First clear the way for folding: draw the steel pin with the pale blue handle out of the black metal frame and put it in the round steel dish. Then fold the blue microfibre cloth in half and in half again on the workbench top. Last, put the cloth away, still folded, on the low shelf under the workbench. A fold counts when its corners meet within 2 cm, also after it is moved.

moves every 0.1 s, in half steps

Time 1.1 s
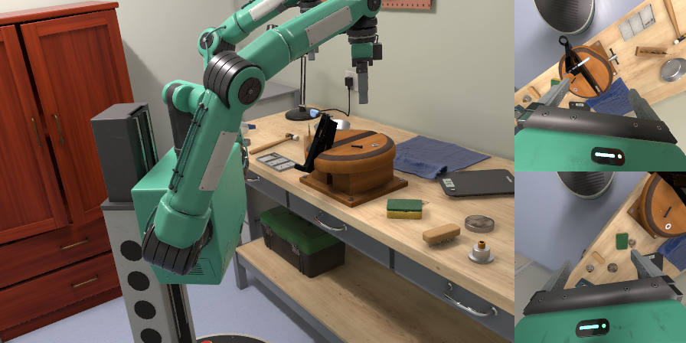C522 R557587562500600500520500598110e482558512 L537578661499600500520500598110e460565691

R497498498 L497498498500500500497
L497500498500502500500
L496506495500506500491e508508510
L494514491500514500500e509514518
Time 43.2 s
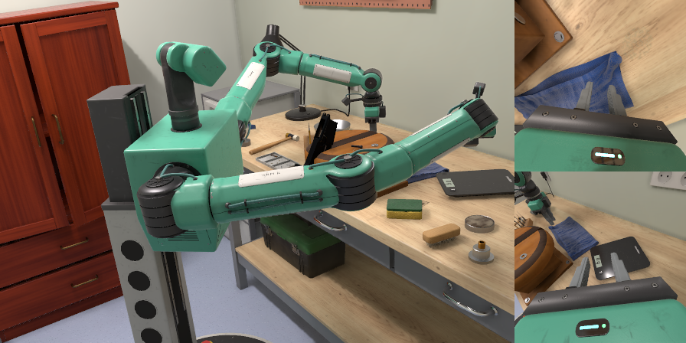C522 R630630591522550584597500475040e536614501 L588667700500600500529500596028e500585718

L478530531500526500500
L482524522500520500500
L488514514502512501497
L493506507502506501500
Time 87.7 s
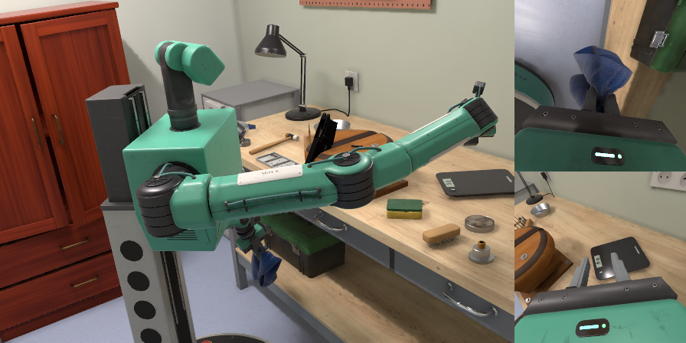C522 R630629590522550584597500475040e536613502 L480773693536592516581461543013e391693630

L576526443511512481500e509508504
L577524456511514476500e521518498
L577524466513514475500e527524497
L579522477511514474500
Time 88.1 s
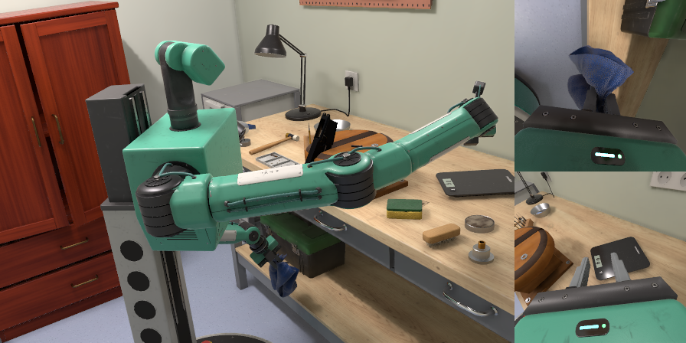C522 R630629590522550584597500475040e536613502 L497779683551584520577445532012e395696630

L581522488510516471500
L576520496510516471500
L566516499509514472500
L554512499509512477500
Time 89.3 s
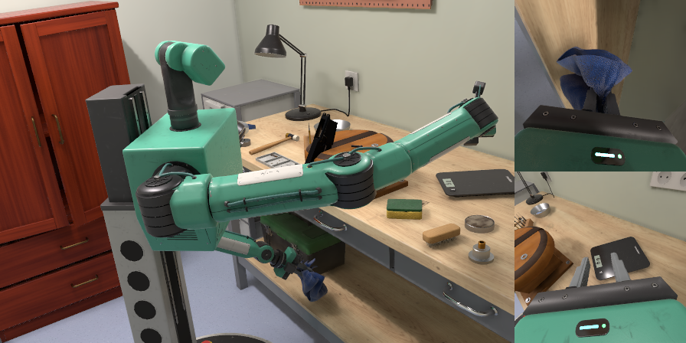C522 R630629590522550584597500475040e536613501 L521786681577562517560421513012e404702650

hold
hold
hold
hold
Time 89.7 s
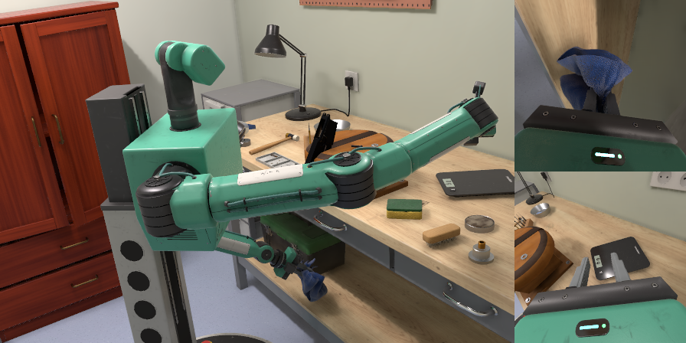C522 R630629590522550584597500475040e536613501 L521786681577562517560421513012e404702650

hold
hold
hold
hold
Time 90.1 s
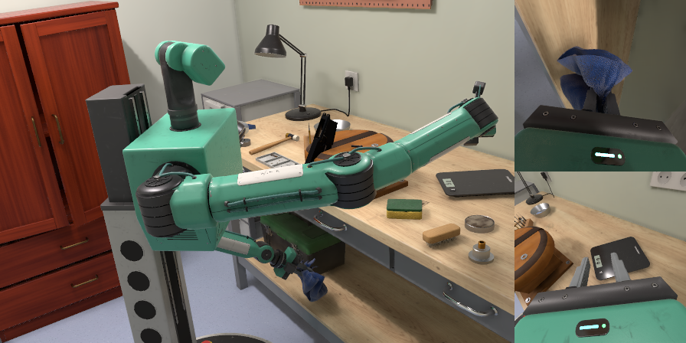C522 R630629590522550584597500475040e536613501 L521786681577562517560421513012e404702650

hold
L513498502
L528498505
L549500510501500498500
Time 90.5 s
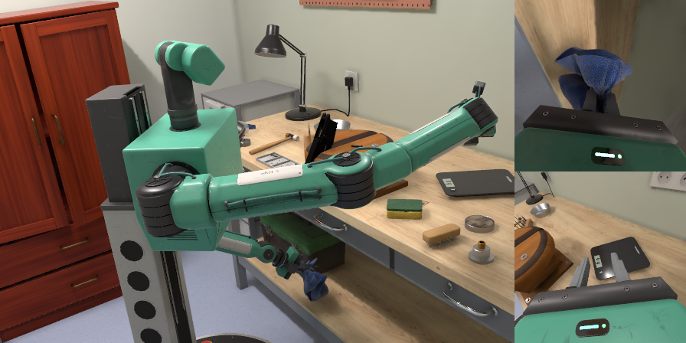C522 R630629590522550584597500475040e536613501 L524786681577562516560421513012e406703650

L569502516
L588502520501500496500e575540501
L601502523e587542501
L603504523e594538509
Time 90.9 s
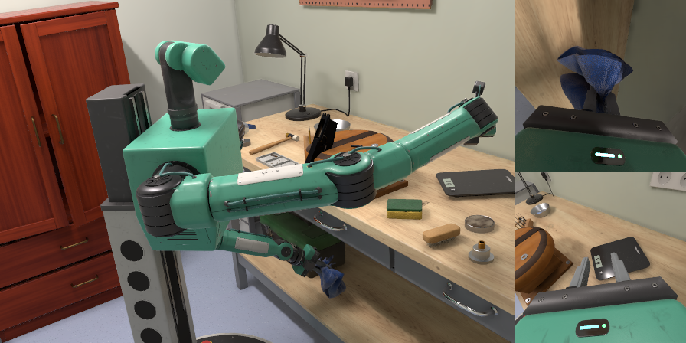C522 R630629591522550584597500475040e536613501 L542788685578560516559420513012e421711651

L605502524501500498500e596532513
L605502524e599528515
L603504523502500497500e600522518
L591508519e593514520
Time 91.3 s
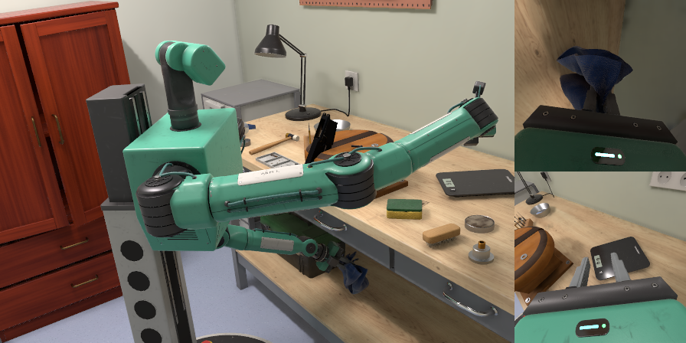C522 R630629590522550584597500475040e536613501 L565789690579559517558420512012e442717655

L575514518e582506522
L549528510e565500525
L522540503
L491546499
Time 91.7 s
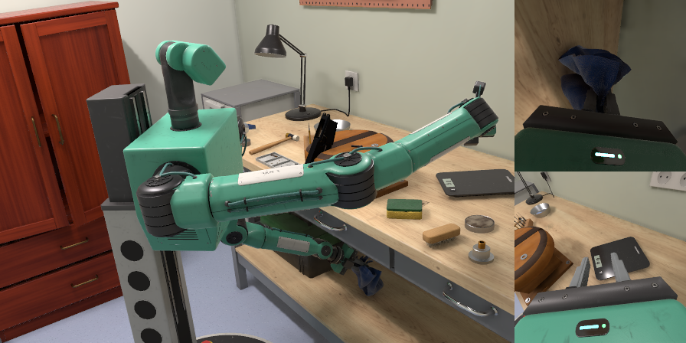C522 R630629591522550584597500475040e536613501 L577796693579559517558419512012e456717660

L467546495
L450544488499500502500
L444538486
L441534486501500503500
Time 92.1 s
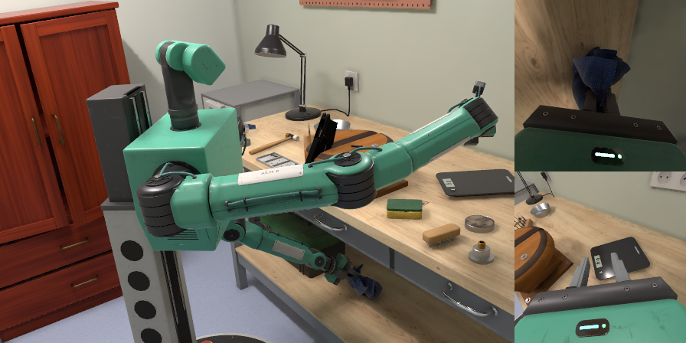C522 R630629590522550584597500475040e536613501 L568806691578560517559420513012e454716664

L439532487499500504500
L440526485499500504500
L441522486499500504500
L443518488499500504500
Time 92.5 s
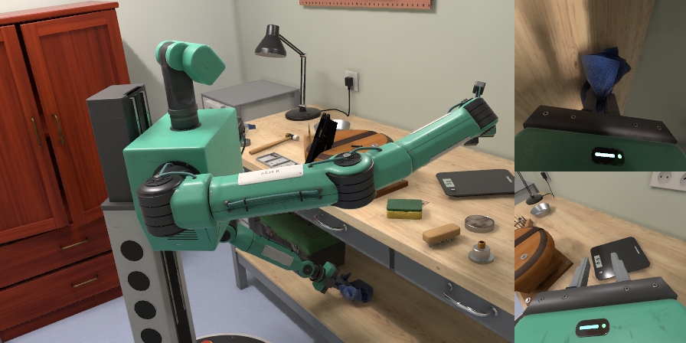C522 R630629590522550584597500475040e536613501 L555812688576563517561422513012e446715663

L446518487498500506500
L449516489498500506500
L458512490499500504500
L468510493
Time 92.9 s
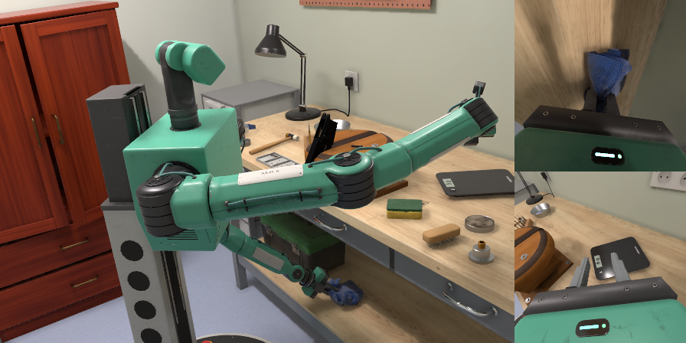C522 R630629590522550584597500475040e536613501 L545816686574566516564425514012e440715662

L482506495501500503500
L489502498
hold
hold
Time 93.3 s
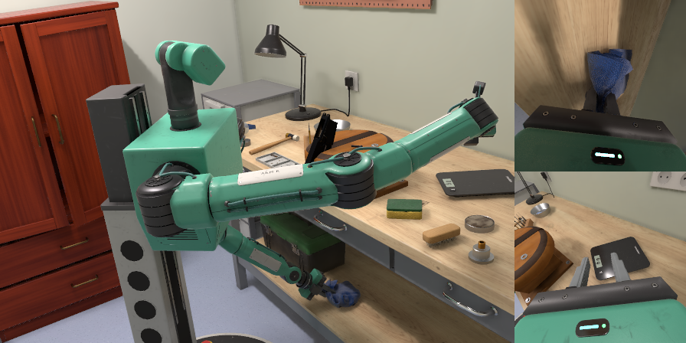C522 R630629591522550584597500475040e536613501 L542817685573566516565425514012e438714661

hold
hold
hold
L502500501
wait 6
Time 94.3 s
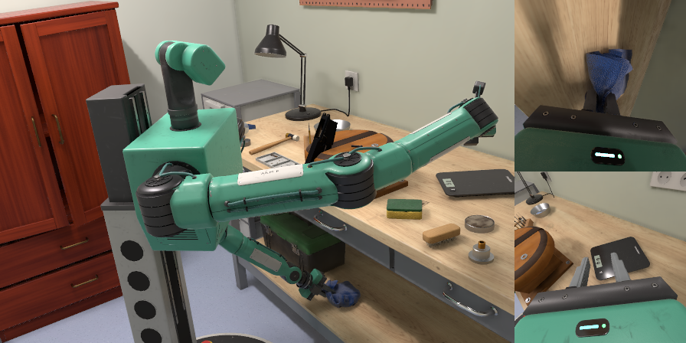C522 R630629590522550584597500475040e536613501 L542817685573567516565425514012e439714661

L497498498498500506500
L494498498497500515513
L491500499494500523500e501512457
L489498498493500527514
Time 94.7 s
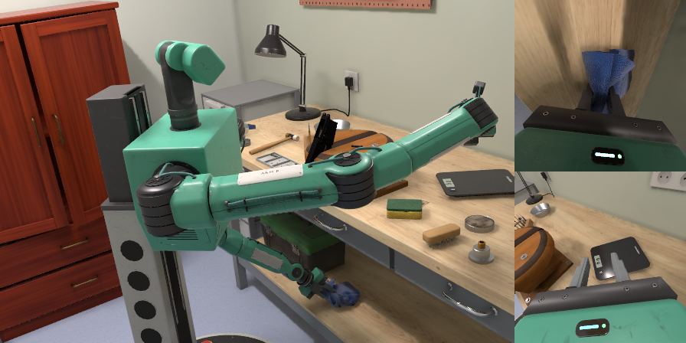C522 R630629590522550584597500475040e536613501 L541817685566574514572432516025e438716656

L486498495493500532500
L485500497493500534513
L482502498493500534500
L482500495493500532519
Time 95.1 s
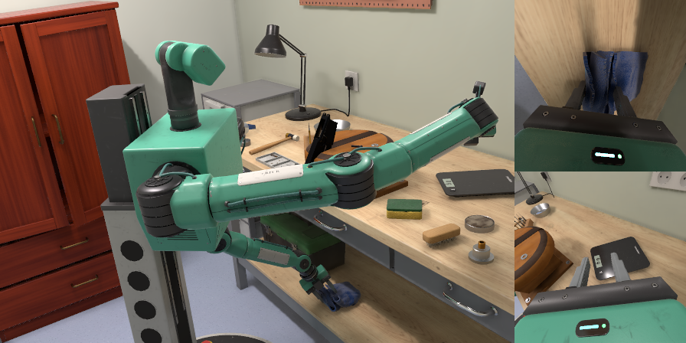C522 R630629590522550584597500475040e536613501 L538818685546588510586452518051e441718649

L477500494494500530500e519504494
L476498496495500525510e517504497
L479500495495500521500
L485500497497500515500
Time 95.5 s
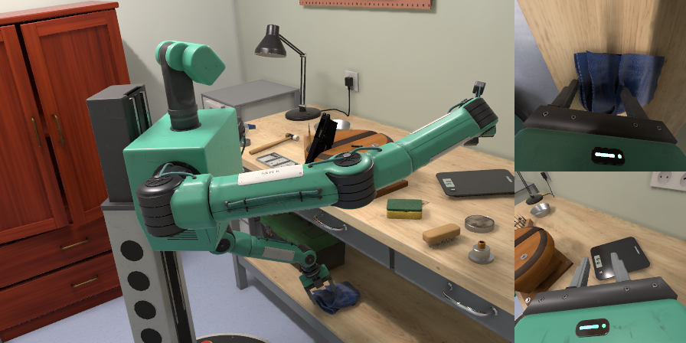C522 R630629590522550584597500475040e536613501 L534818684529596506593471520080e444719649

L492498497
hold
hold
hold
L499492502
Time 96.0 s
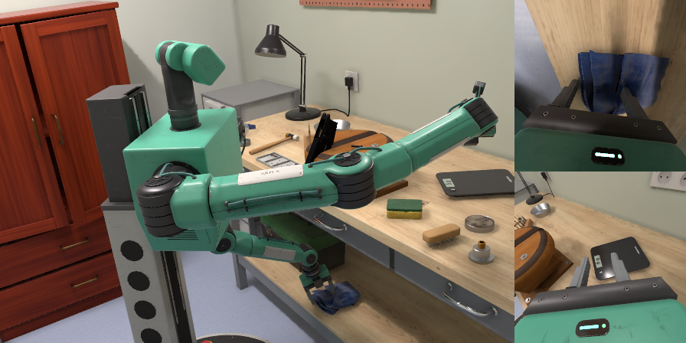C522 R630629590522550584597500475040e536613501 L533818683526596505594474520080e444719649

L499484502499500497497
L498472506502500494500
L499466512502500489496
L504468522504500483500
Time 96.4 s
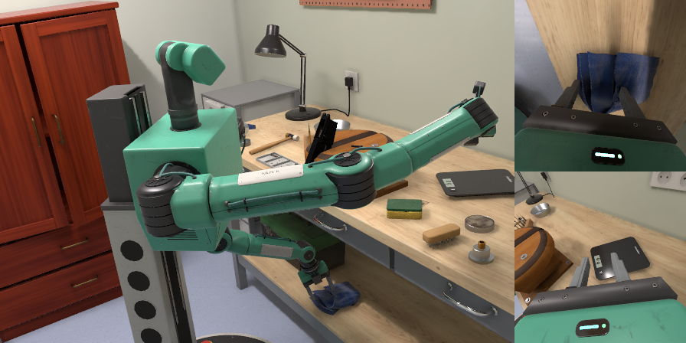C522 R630629590522550584597500475040e536613501 L533813685530595506593470520073e440718650

L505476532505500479496
L506482538506500477500
L504486539506500477496e486492517
L506490531504500483500e493494514
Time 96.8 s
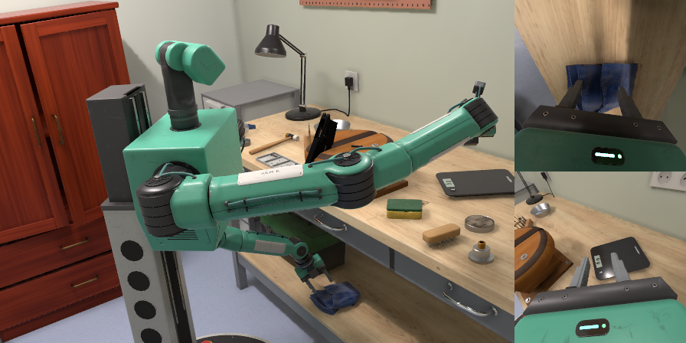C522 R630629591522550584597500475040e536613501 L534809692544589510587455519065e436716653

L501494520502500489496e494496513
L500496510502500494500
hold
hold
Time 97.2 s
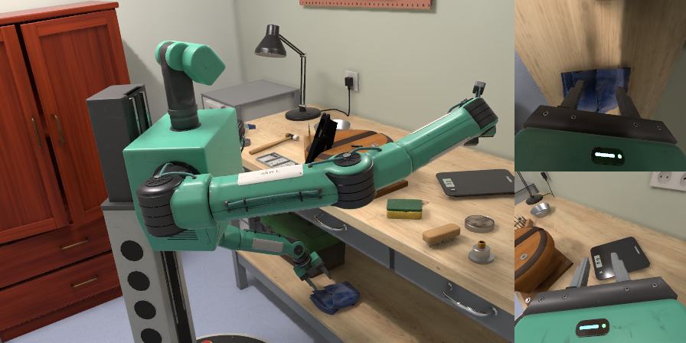C522 R630629590522550584597500475040e536613501 L534809695549587511585450518061e435715655

hold
L499496497502500494500
L497496493501500488500
L496496488504500481500
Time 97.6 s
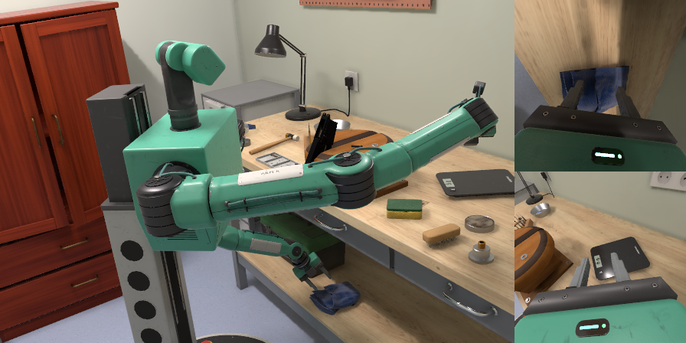C522 R630629590522550584597500475040e536613501 L534809694554584511582445518061e433715655

L496496485505500475500
L494496484506500470500
L493494485508500471500
L495494489506500477500
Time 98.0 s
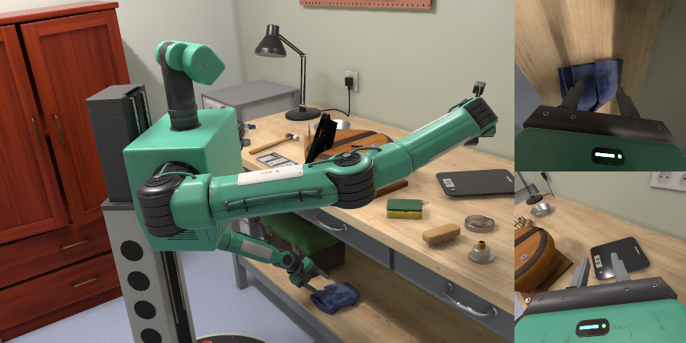C522 R630629590522550584597500475040e536613501 L533808691569570515569429515061e427712658

L496496492503500485500
hold
hold
hold
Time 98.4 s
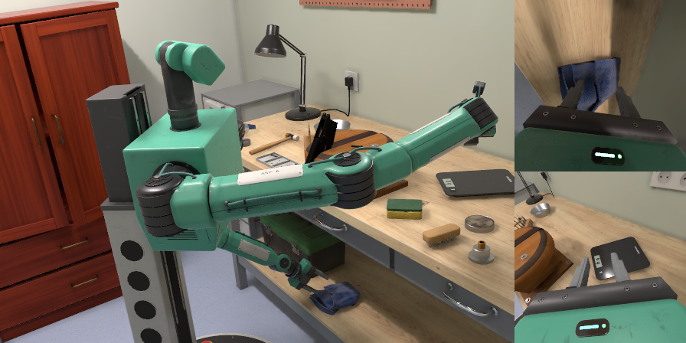C522 R630629590522550584597500475040e536613501 L533808691572567516566426514061e426710662

L511502495498500506496
L521508490497500515500
L530514484495500525496e554538418
L533518484494500530496e572536421
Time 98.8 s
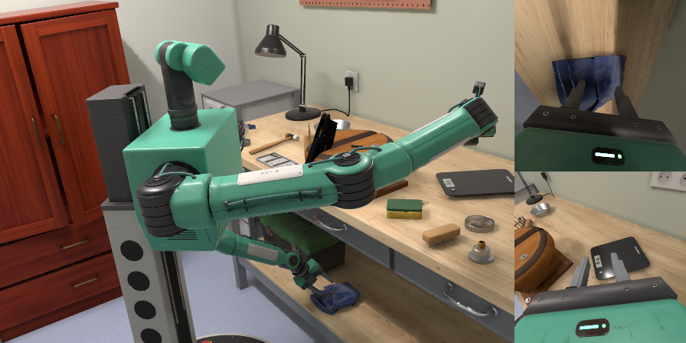C522 R630629590522550584597500475040e536613501 L538810688563577513575436516053e431715652

L531518490495500525496e570526448
L527516497496500519496
L522512500497500515496
L518508502498500511496
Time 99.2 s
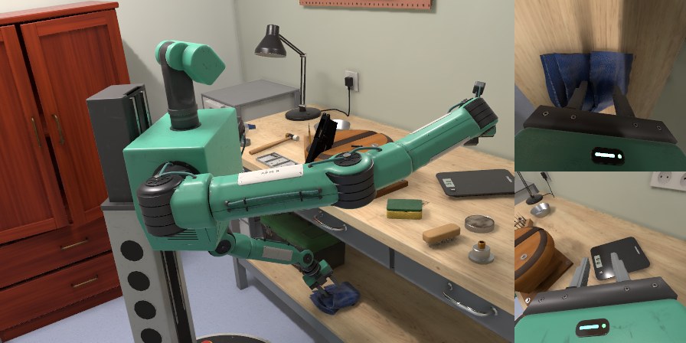C522 R630629591522550584597500475040e536613501 L544814688552585511583447518045e444719646

L508506503498498506496
L498504499501500503496
L492504497499500502496
L489504498499500502496
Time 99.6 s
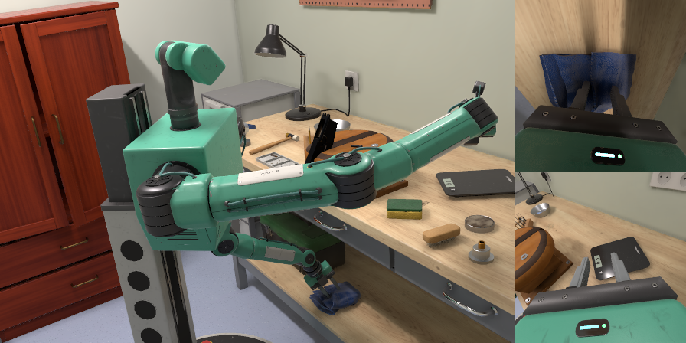C522 R630629590522550584597500475040e536613501 L543816688549586510584450518037e446719646

L491502499500500500496
L494500498500500500496
L498498499500500500496
L500498500500500500496
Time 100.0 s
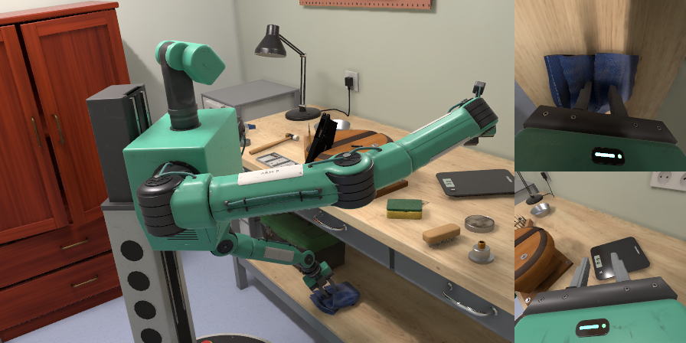C522 R630629590522550584597500475040e536613501 L542816687549587510585450518029e446719646

L500498500500500500496
L500498500500500500496
L500496500500500500496
L498496499501500498496
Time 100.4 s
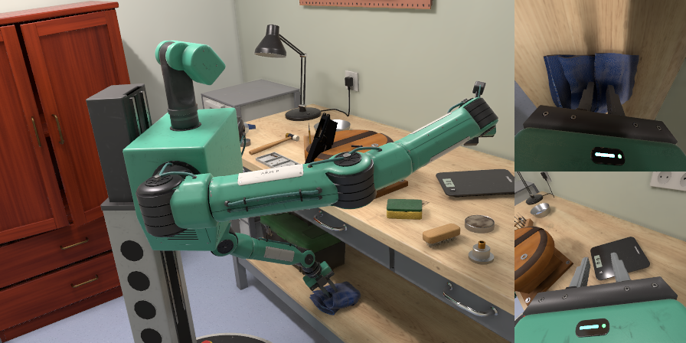C522 R630629591522550584597500475040e536613501 L543816688549587510585450518021e446719646

L498498499501500498496
L498498499500500500496
L500498500500500500496
L500498500500500500496
